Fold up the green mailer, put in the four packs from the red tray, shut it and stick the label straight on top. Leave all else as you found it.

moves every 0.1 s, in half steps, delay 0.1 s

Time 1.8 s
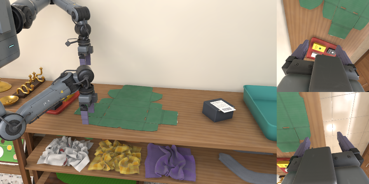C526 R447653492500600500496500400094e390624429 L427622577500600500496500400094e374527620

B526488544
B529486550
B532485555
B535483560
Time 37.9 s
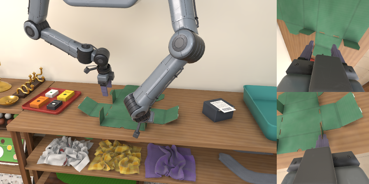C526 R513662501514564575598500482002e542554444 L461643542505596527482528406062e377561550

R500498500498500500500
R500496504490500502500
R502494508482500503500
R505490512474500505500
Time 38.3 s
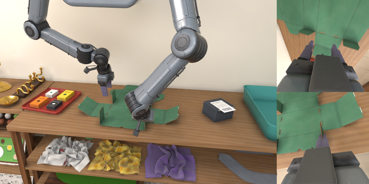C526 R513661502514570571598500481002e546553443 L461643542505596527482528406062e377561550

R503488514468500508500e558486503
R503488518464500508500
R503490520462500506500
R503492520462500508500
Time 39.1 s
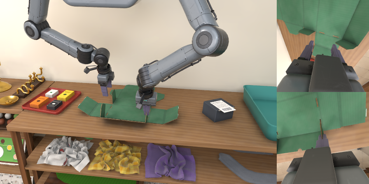C526 R514657510504597525598500481002e563551448 L461643542505596527482528406062e377561550

R503500522462500506500
R503500522462500506500
R503502522462500508500 L498500500
R505504520462500506500
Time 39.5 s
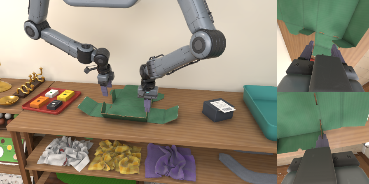C526 R515656515499600498598500482002e556555450 L462643542505596527482528406062e377561550

R505506518462502506500
R503508518462502506500
R503508518462500506500
R503510520462500506500
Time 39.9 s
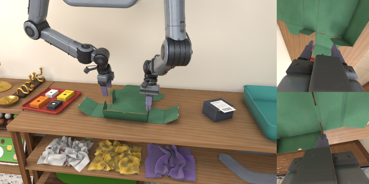C526 R516657519495596473598500482002e535562453 L461643542505596527482528406062e377561550

R503512520462500506500 L500502500
R501514520464500506500 L500510500
R501514518466500506500 L502518500
R501512514472500505500 L502520500
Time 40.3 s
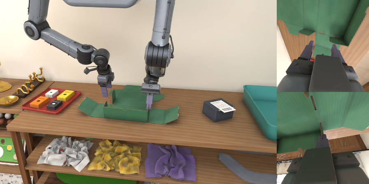C526 R517660523490582444598500482002e520571476 L462645542505596527482528406062e377562549

R501510512480500503500 L500518500
R500506506490500502500 L500512500
hold
R500502500500500500500
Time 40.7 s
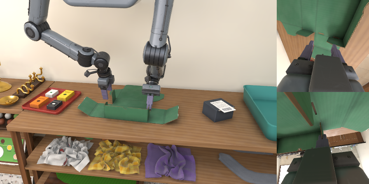C526 R517661525488577437598500482002e520572483 L461648542505596527482528406062e378562548

hold
L500502500
L500512498
L500522498500498500500
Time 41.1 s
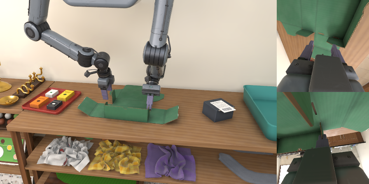C526 R517661525488576436598500482002e520572483 L462648542505596527482528406062e378562548

L500528498
R500500500500500500536 L500526498
L500516500
hold
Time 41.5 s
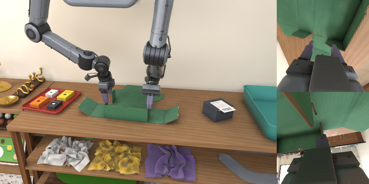C526 R517661525488576436598500482002e520572483 L462653542505596527483527405062e379564546

R500500500502500500500 L498510500
L498510500502498500500
hold
R500500498
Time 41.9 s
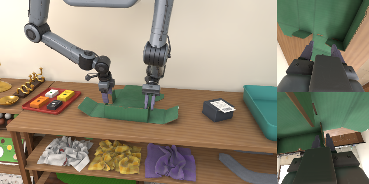C526 R517661525488576437598500482030e520572483 L462653542505596527483527405062e379564546

hold
R502500502
R505500516
R508500534
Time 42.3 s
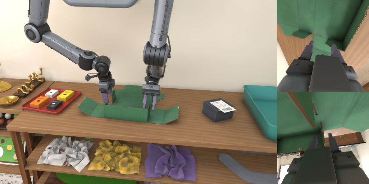C526 R517661526488577437598500482038e520573484 L462653542504596527484527405062e379564546

R511502560498500500500
R516502583
R519500597498498500500
R518500593
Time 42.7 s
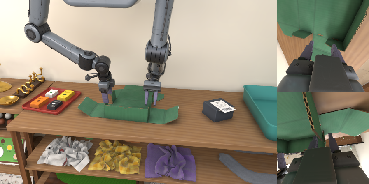C526 R520661541488576436598500482038e522574496 L462653542504596527484527405062e379564546

R518500593498500500500
R516500589498500500500
R513500571
R508500544498500500500
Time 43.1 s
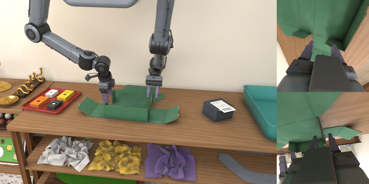C526 R524661562489575434599500483038e528570523 L462653542504596527484527405062e379564546

R505502518
R502500506
hold
hold
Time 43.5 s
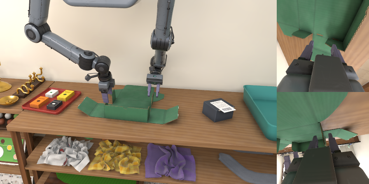C526 R524661565488574434598500483038e529569528 L462653542504596527484527405062e379564546

hold
hold
R500502496
hold
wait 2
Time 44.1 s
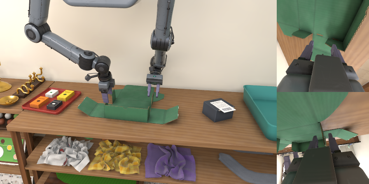C526 R524662565488574434598500483038e529569527 L462653542504596527484527405062e379564546

R502502496
R502504494500500500462
hold
hold
hold
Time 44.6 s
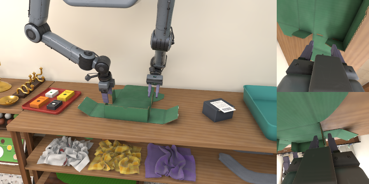C526 R524662564488574434598500483019e529569527 L462653542504596527484527405062e379564546

hold
hold
R502500498502500500500
R502498494508500498500
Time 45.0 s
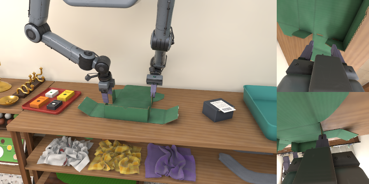C526 R524662564488574434598500483002e529569527 L462653542505596527484527405062e379564546

R502494492518500497500
R499490486528500495500
R499488482534500492500
R499490480538500492500
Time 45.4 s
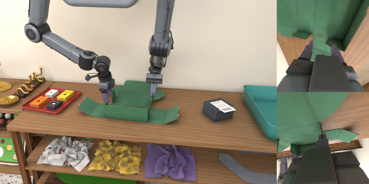C526 R524660562491586449599500483002e526573509 L462653542505596527484527405062e379564546

R499490480538500494500
R499492478538500494500
R499494478538500492500
R499494478538500492500
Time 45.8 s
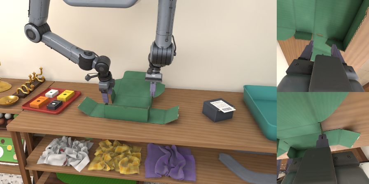C526 R523657558496597475598500483002e528574487 L462653542505596527484527405062e379564546

R499496476538500494500
R499498478538500494500
R499500478538500492500
R497502476536500492500
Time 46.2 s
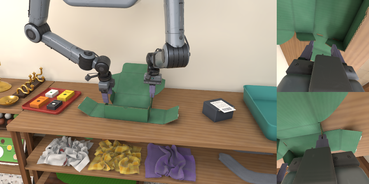C526 R522656553501600503598500482002e544569470 L462653542505596527484527405062e379564546

R497504476536498494500
R497506474536498494500
R497508474536498494500
R497510474534500494500
